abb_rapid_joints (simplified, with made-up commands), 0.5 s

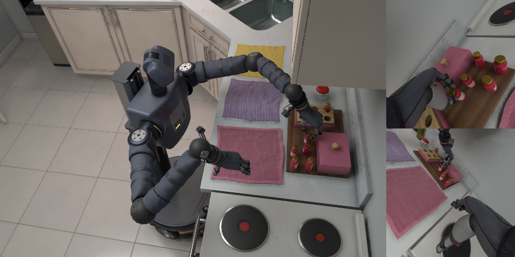R joints 95 60 -56 113 -85 90 -160, 469 -221 1082, 0 0 -100, 82 58 0, 96, tips 15 -12 123, 21 106 124, 4 106 125, -13 107 122, -28 104 102. L joints 100 27 -85 71 74 -71 36, 696 125 992, 0 0 -100, -98 18 0, 13, tips 14 -34 124, 24 -63 125, 6 -61 125, -10 -40 61, -21 -39 55. Torso joints 573. Base. Camera 752 -866 2196, -35 54 -77, 90 42 -11
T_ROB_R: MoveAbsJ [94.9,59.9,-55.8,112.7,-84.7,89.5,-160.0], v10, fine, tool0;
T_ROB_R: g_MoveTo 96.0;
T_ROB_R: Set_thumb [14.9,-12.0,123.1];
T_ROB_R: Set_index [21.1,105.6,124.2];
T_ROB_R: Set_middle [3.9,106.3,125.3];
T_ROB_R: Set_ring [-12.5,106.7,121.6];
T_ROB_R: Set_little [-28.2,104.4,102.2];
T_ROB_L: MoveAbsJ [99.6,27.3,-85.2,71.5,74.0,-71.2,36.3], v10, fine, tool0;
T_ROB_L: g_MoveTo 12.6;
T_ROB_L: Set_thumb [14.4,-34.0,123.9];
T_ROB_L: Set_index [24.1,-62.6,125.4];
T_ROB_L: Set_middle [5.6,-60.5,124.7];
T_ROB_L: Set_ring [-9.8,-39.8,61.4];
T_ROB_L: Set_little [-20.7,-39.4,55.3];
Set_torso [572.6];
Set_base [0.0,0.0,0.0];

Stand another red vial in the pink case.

T_ROB_R: MoveAbsJ [94.9,60.0,-55.8,112.8,-84.7,89.5,-160.0], v10, fine, tool0;
T_ROB_L: MoveAbsJ [100.5,26.9,-84.6,70.7,74.6,-72.3,35.6], v20, fine, tool0;
T_ROB_L: g_MoveTo 0.0;
T_ROB_L: Set_thumb [16.4,-49.0,118.9];
T_ROB_L: Set_index [22.1,-53.6,122.5];
T_ROB_L: Set_middle [5.6,-54.5,121.7];
T_ROB_L: Set_ring [-9.7,-40.9,56.7];
T_ROB_L: Set_little [-21.0,-40.5,51.2];
